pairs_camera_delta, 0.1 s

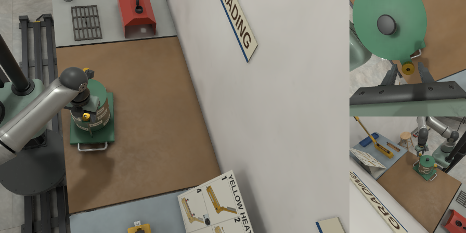R -319 -1 1016, -13 46 88, 98 21 4, 50. Base. Camera 1149, 13 -45 -88

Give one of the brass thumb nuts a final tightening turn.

position x=+0 y=+0 z=+0 rotation rx=-0.5 ry=+1.9 rz=+3.6 | base forward=+0 left=+0 turn_left=+0.0
